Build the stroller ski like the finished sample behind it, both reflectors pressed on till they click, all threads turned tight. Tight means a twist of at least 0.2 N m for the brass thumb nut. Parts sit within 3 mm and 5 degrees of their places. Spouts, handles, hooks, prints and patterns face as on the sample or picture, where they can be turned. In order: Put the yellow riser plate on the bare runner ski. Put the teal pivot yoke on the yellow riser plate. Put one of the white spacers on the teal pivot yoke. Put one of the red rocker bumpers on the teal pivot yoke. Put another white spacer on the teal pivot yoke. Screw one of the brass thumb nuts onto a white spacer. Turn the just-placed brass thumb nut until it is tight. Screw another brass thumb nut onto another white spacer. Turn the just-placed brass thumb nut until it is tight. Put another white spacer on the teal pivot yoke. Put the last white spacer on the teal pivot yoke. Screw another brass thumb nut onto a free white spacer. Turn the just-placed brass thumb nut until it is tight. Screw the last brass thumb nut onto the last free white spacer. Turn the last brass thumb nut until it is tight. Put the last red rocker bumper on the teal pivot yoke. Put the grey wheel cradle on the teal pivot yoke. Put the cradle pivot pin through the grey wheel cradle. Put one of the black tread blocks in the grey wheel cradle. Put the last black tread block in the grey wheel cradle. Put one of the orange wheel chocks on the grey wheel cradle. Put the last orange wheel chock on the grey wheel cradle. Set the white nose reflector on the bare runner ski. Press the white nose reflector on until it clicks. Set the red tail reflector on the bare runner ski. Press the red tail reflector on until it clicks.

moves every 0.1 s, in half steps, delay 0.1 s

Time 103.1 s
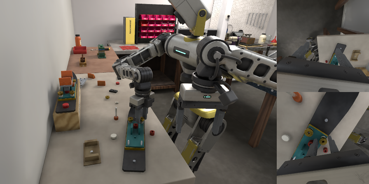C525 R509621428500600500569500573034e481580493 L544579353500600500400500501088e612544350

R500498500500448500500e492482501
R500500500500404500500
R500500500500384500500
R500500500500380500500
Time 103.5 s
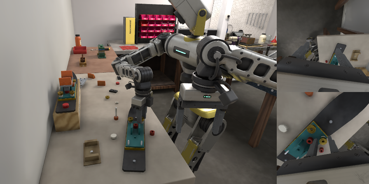C525 R509621428500600500528500596034e480576493 L544579353500600500400500501088e613544350

R500500500500378500500e489472499
R500500500500378500500
R500500500500380500500
R500500500500380500500
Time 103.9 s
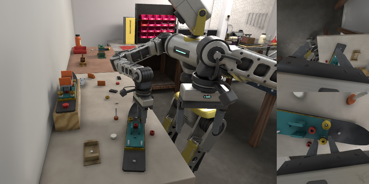C525 R509621428500600500442500582034e478571492 L544579353500600500400500501088e613544350

R500500500500378500500
R498500501502378499500e493474498
R500500500502378499500
R500500500500378500500
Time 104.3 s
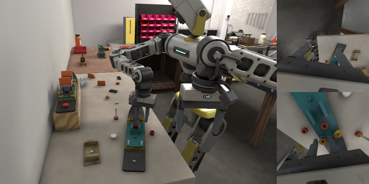C525 R509621428500600501400500506034e477566492 L544579353500600500400500501088e613544350

R500500500500378500500
R500500500500378500500
R500498500500378500500
R500500500500378500500e497482499
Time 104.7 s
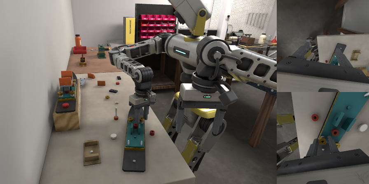C525 R509621428500600500434500425034e476563492 L544579353500600500400500501088e612544350

R500500500500380500500
R500500500500380500500
R500500500500378500500
R500500500500382500500
